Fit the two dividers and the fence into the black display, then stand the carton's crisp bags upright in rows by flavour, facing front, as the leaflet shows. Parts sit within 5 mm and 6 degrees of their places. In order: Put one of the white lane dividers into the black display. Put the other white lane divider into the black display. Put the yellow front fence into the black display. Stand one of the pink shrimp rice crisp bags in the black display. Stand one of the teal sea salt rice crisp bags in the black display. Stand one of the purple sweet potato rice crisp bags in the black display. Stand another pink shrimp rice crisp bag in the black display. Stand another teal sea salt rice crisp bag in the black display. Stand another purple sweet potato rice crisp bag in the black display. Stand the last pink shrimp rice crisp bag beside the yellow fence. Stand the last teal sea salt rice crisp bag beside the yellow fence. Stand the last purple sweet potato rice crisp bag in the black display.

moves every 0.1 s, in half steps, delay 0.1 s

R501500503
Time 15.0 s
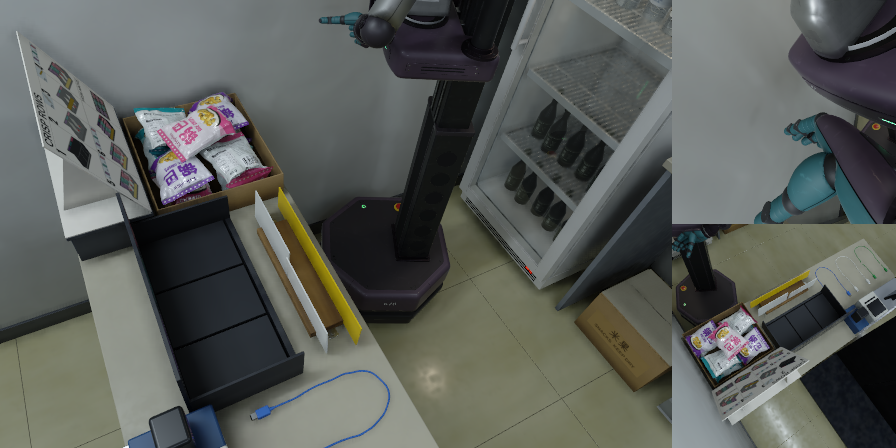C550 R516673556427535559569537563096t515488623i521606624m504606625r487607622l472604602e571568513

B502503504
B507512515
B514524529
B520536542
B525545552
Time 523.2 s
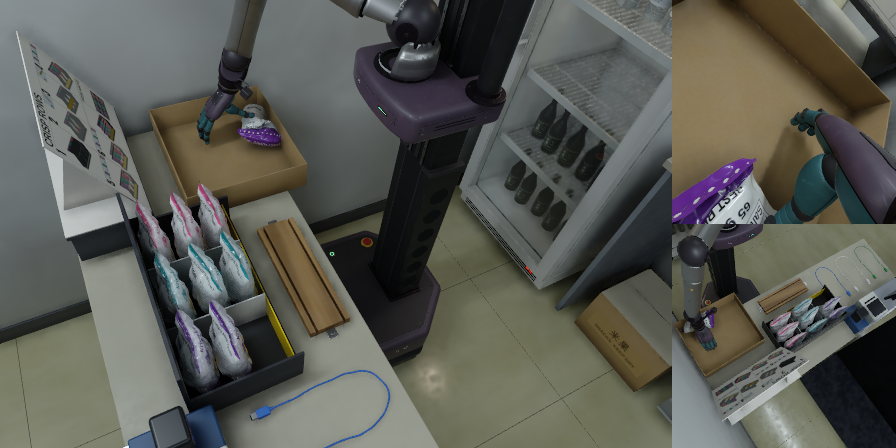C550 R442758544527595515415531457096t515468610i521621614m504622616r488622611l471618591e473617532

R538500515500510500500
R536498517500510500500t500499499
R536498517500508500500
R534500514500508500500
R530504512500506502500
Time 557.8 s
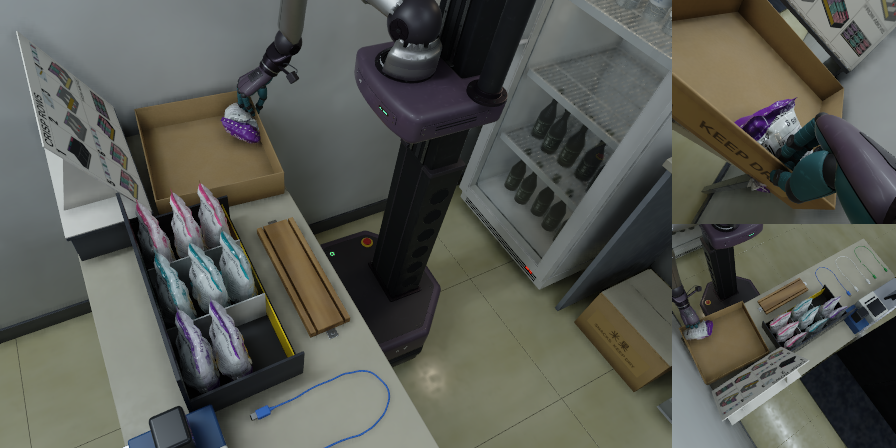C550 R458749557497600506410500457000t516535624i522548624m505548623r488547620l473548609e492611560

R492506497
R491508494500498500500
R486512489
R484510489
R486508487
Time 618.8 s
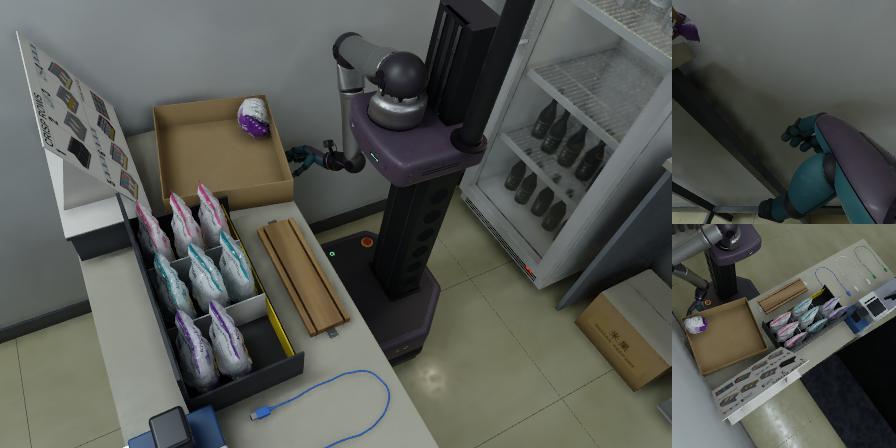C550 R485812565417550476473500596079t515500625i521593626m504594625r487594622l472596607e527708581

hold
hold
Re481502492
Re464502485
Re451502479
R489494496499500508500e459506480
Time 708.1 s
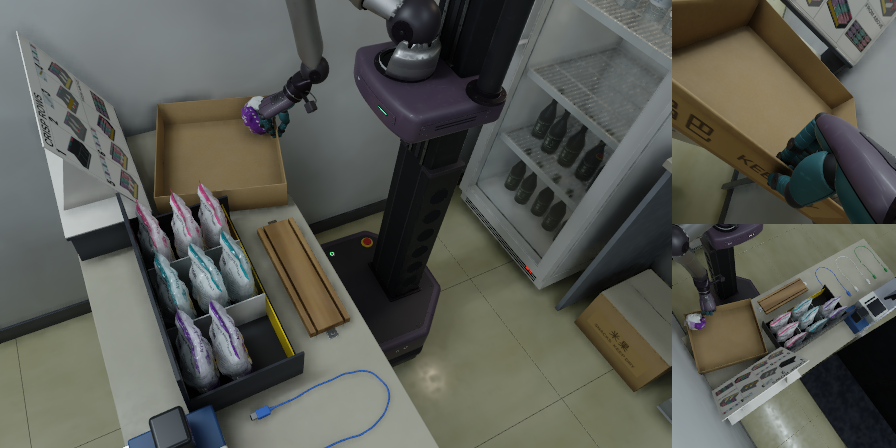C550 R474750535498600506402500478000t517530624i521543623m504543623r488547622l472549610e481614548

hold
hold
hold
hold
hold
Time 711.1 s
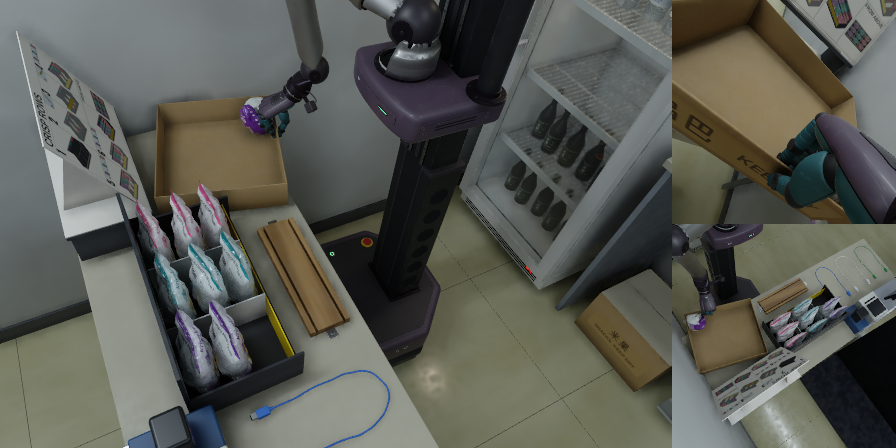C550 R474750535498600506402500478000t517530624i520543623m504543623r488547622l472549610e482614548

R494506499
R490510498
R491510496
R491510496
R491508496
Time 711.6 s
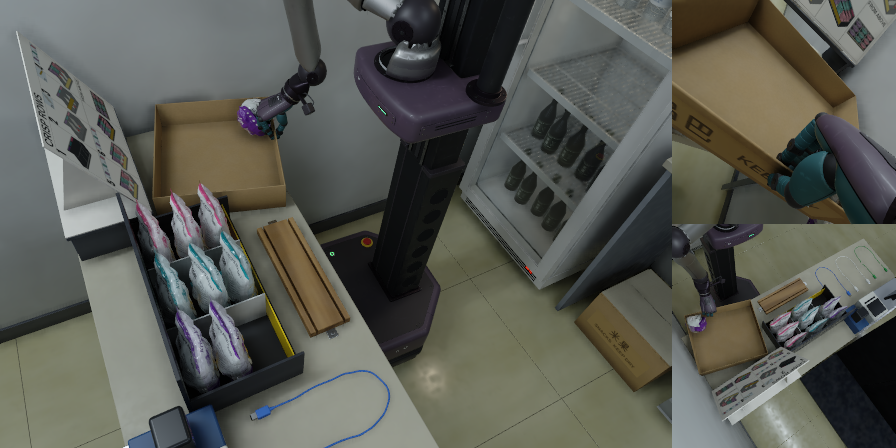C550 R472752534499600506402500478000t517530624i520543623m504543623r488547622l472549610e481615548

R494504499
hold
hold
hold
hold
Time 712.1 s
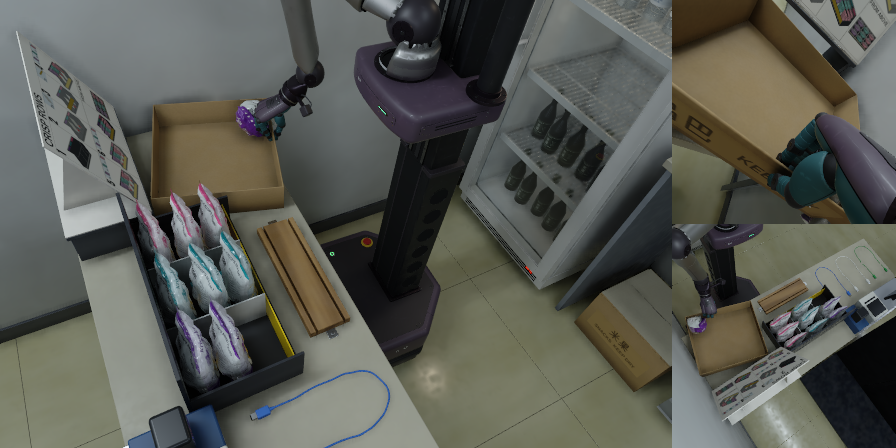C550 R471753534498600506402500478000t517530624i520542623m504542623r488547622l472549610e480616547

hold
Rt502531488m501491493
Rt502533487m501492494
hold
hold
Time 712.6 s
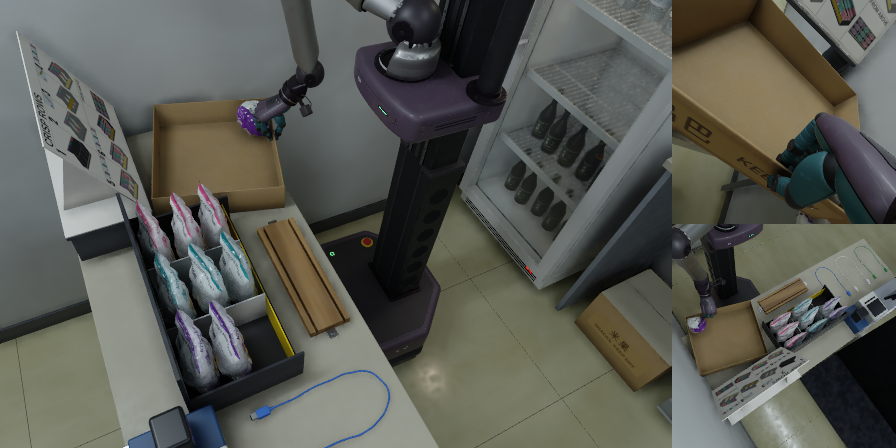C550 R471753534499600506402500478000t517528624i520541622m505541622r488547622l472549610e480616547

hold
hold
hold
hold
hold
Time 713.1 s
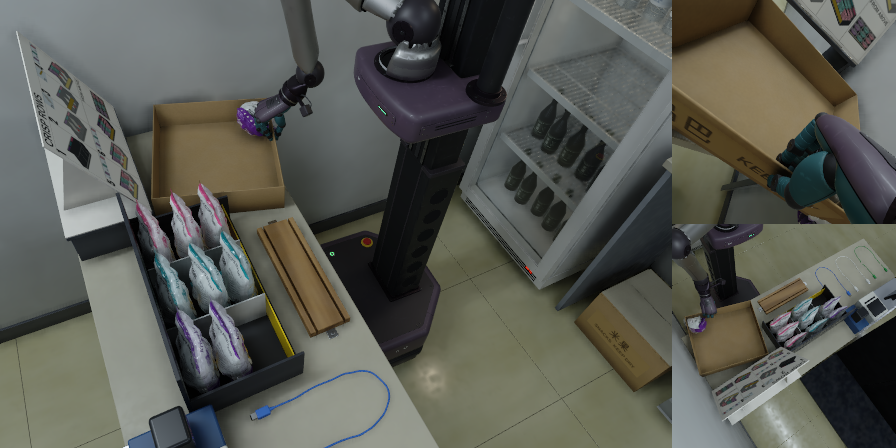C550 R471753534498600506402500478000t517529624i520541622m505542622r488547622l472549610e480616547

hold
hold
hold
Rt502531488i497480487
hold
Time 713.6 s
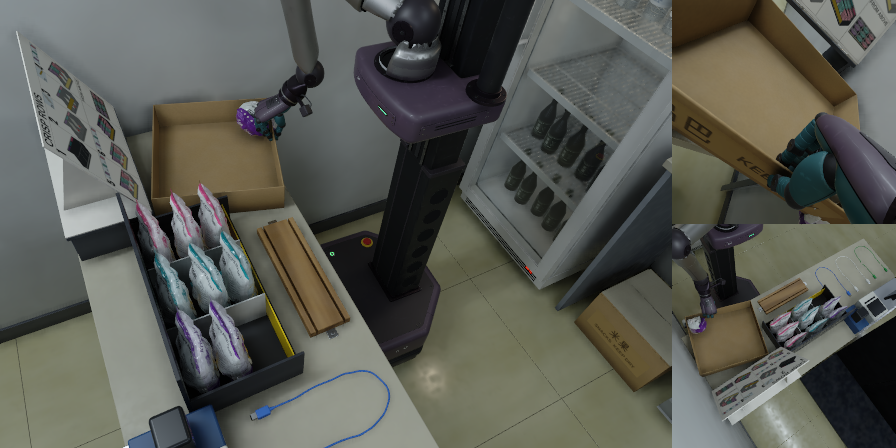C550 R471753534499600506402500478000t517528624i520541622m505542622r488547622l472549610e480616547

hold
hold
hold
hold
hold
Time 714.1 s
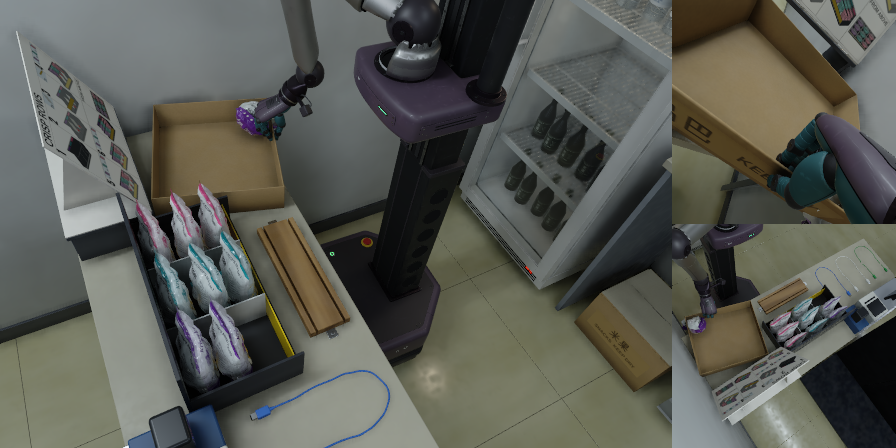C550 R471753534498600506402500478000t517528624i520541622m505542622r488546622l472549610e480616547

hold
hold
hold
hold
hold
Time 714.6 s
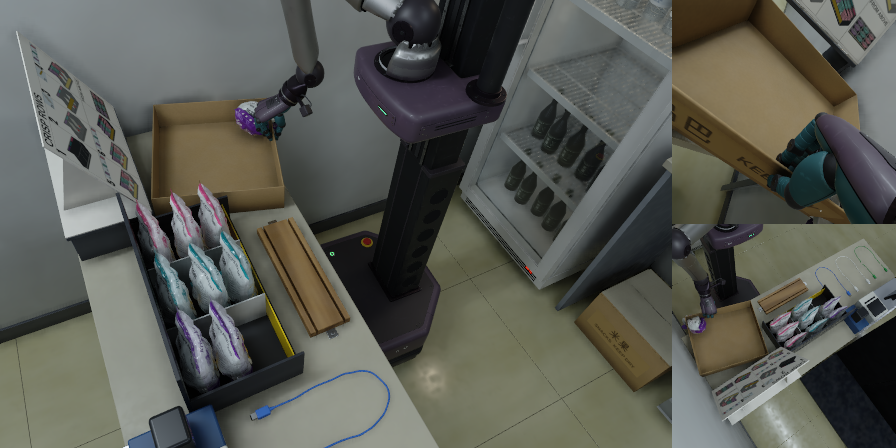C550 R471753534498600506402500478000t517528624i520541622m505542622r488546622l472549610e480616547

hold
hold
hold
hold
hold
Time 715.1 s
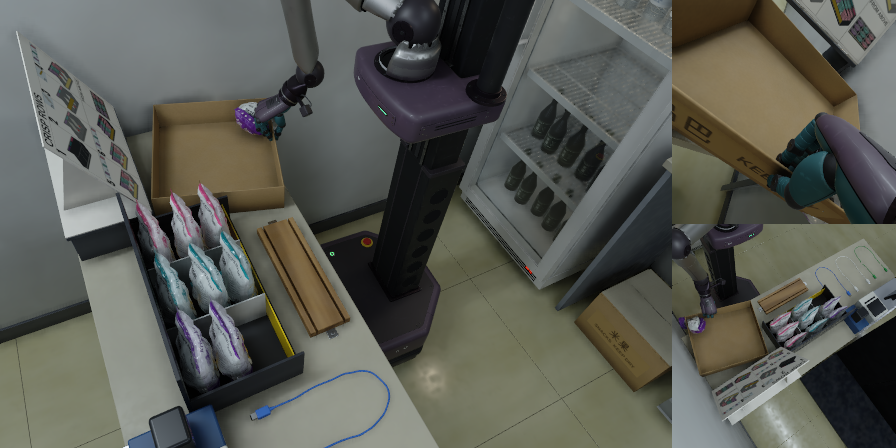C550 R471753534498600506402500478000t517528624i520541622m505542622r488546622l472549610e480616547

hold
hold
Rt503531488m501492495
hold
hold
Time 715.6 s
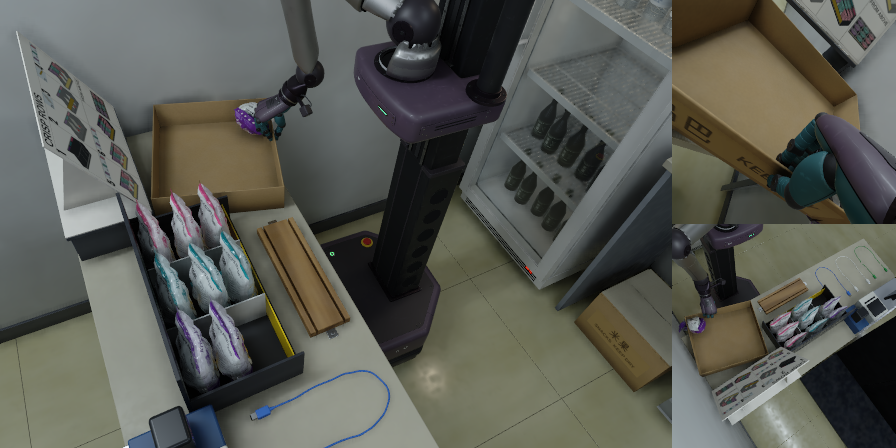C550 R471753534498600506402500478000t517529624i520541622m505542622r488546622l472549610e480616547

hold
hold
hold
hold
hold
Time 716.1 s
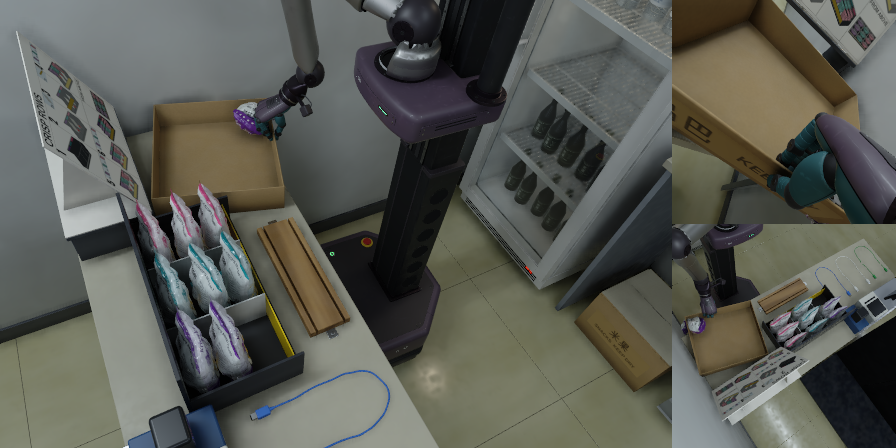C550 R471753534498600507402500478000t517528624i520541622m505542622r488546622l472549610e480616547

hold
hold
hold
hold
hold
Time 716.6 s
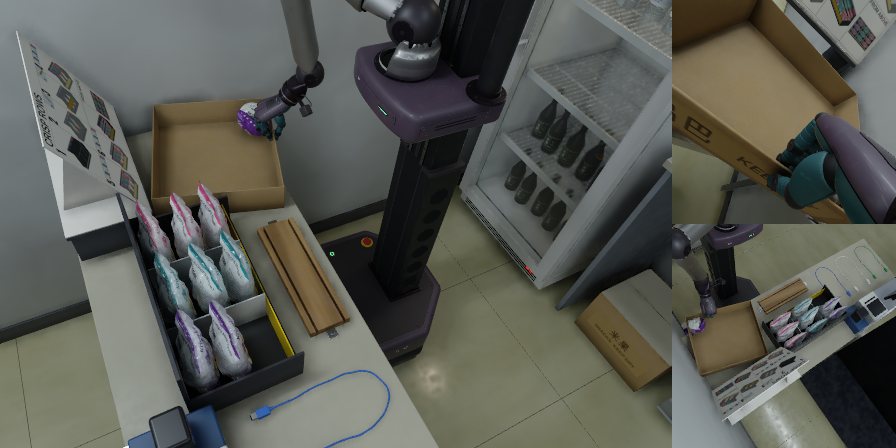C550 R471753534498600507402500478000t517528624i520541622m505542622r488546622l472549610e480616547

hold
hold
hold
hold
hold
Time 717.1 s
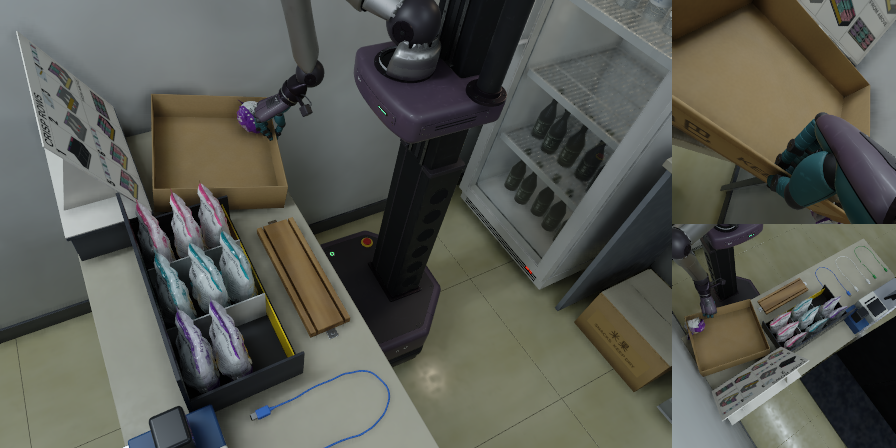C550 R471753534498600507402500478000t517528624i520541622m505541622r488546622l472549610e480616547

hold
hold
hold
hold
Rt503535486i498489494m500497499
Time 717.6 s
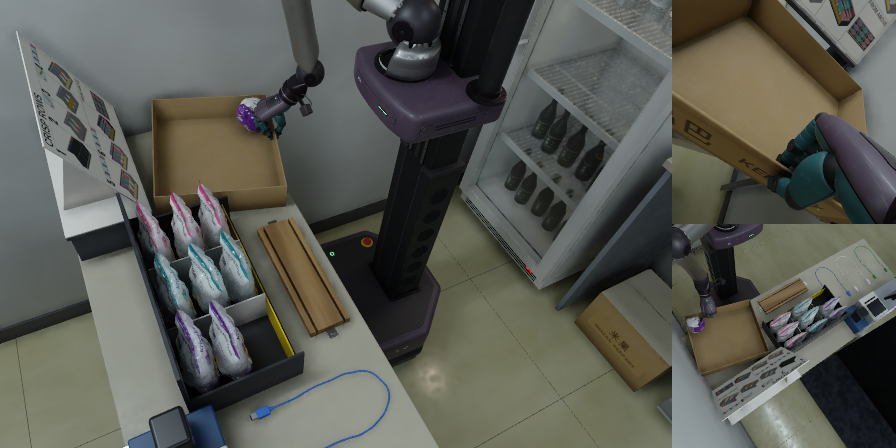C550 R471752535498600507402500478000t516527624i520540621m505540621r488546622l472549610e480616547

hold
hold
Rt502533486i498486492m499494496
R500502498500498500500
R500500498
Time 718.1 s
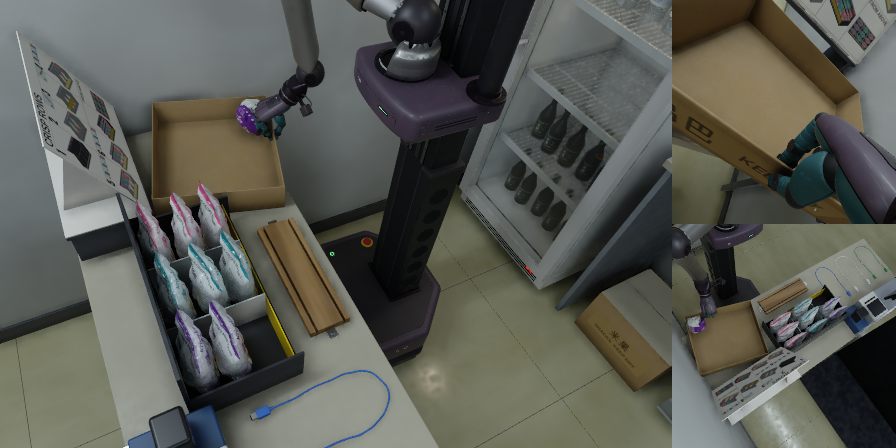C550 R471753534498600507402500478000t516529624i520542623m506542623r488546622l472549610e480616547

hold
Rt503531487
hold
hold
hold
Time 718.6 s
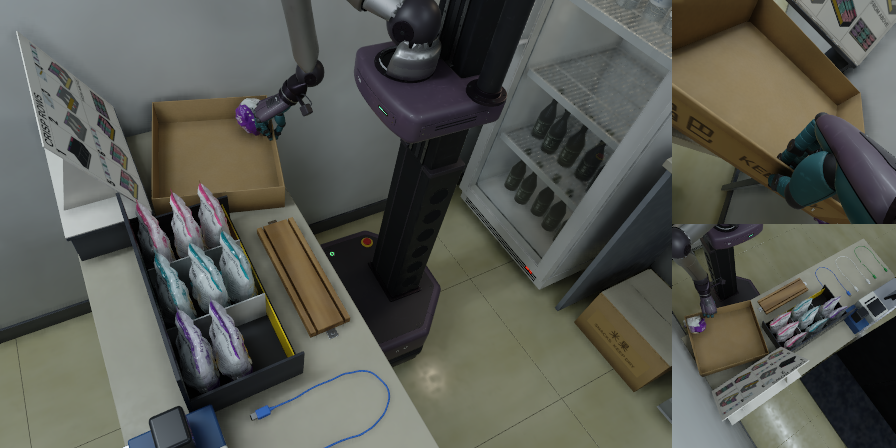C550 R471753534499600507403500477000t516529624i520542623m505543623r488546622l472549610e480616547

hold
hold
Ri498484491m501492495
hold
R502498500
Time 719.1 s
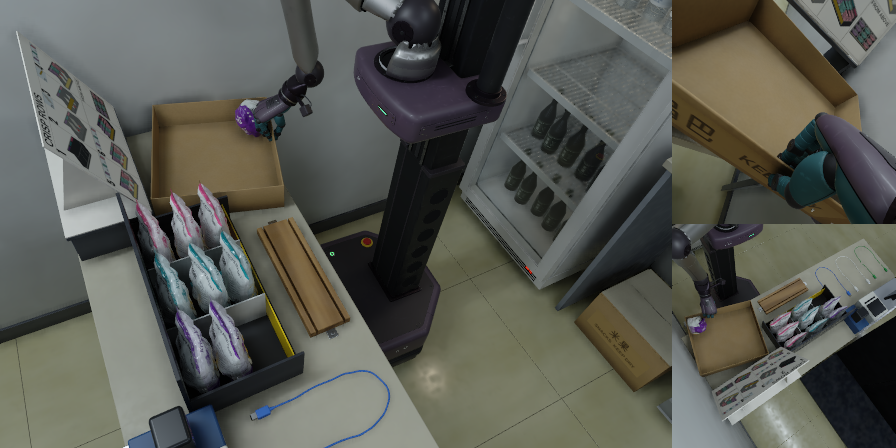C550 R471753534499600506403500477000t516530624i520543623m504543623r488546622l472549610e480616547

hold
hold
hold
hold
hold
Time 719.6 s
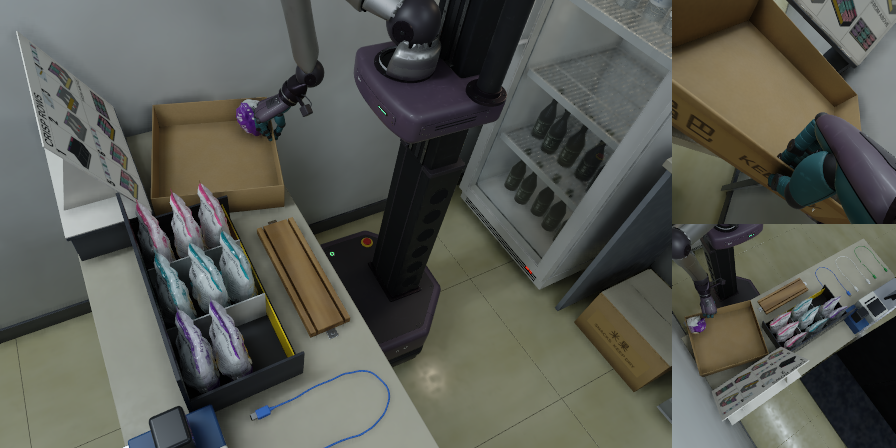C550 R471753534499600506403500477000t516530624i520543623m504543623r488546622l472549610e480616547

hold
Rm501491494
hold
hold
hold
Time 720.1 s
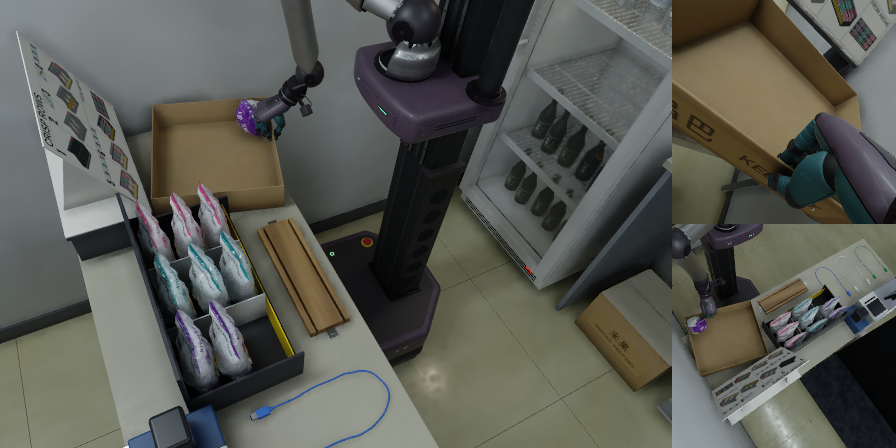C550 R471753534499600506403500477000t516530624i520542623m505543623r488546622l472549610e480616547

hold
hold
hold
hold
hold
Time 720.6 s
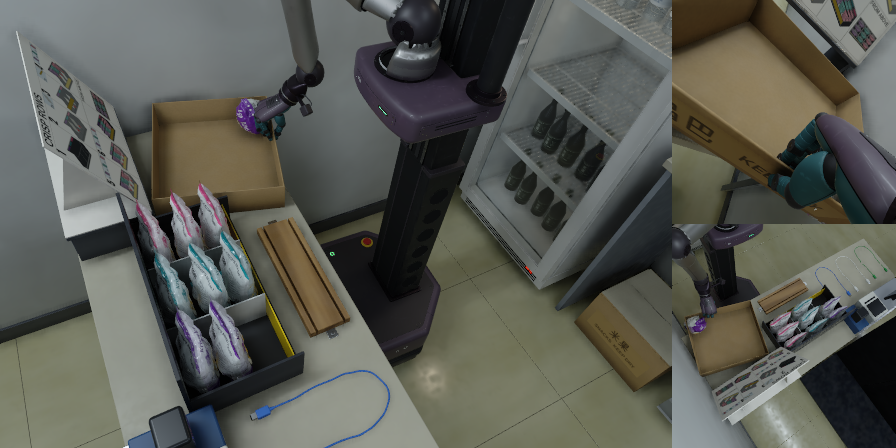C550 R471753534499600506403500477000t516529624i520542623m505542623r488546622l472549610e480616547

hold
hold
Rt502530488m501491494
hold
hold
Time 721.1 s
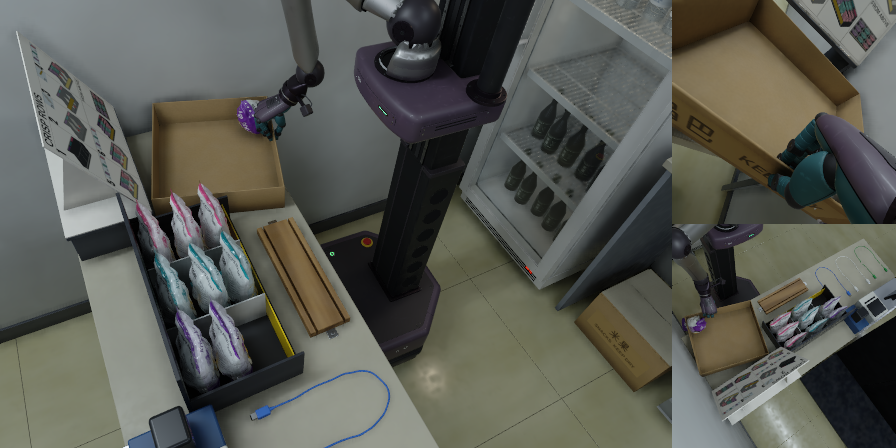C550 R471753534499600507403500477000t516529624i520542623m505542623r488546622l472549610e480616547

hold
hold
hold
hold
hold
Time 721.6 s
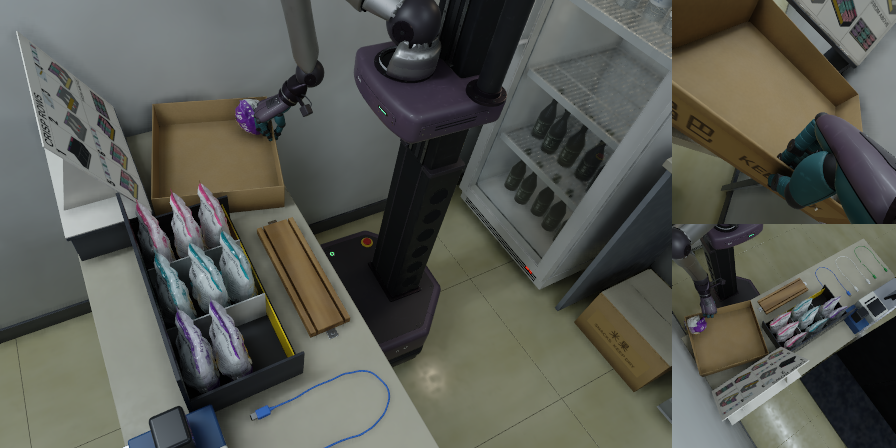C550 R471753534499600506403500477000t516529624i520542623m504542623r488546622l472549610e480616547

hold
Rm501490493
hold
hold
hold
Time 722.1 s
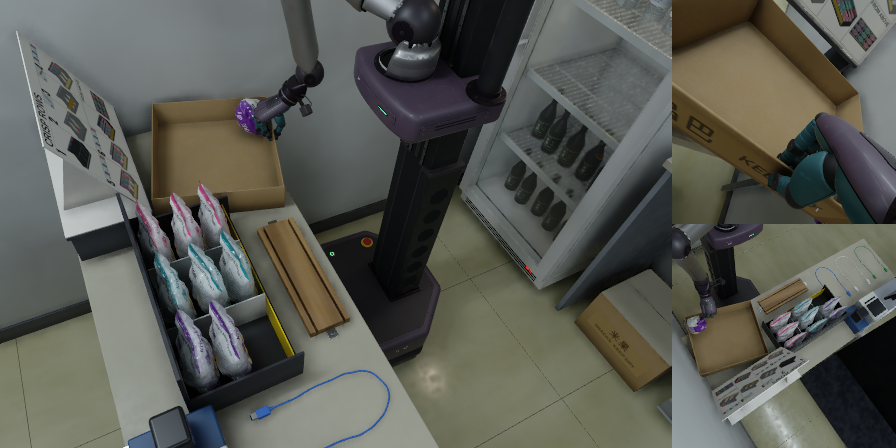C550 R471753534499600506403500477000t516529624i520542623m505542623r488546622l472549610e480616547

hold
hold
hold
hold
hold
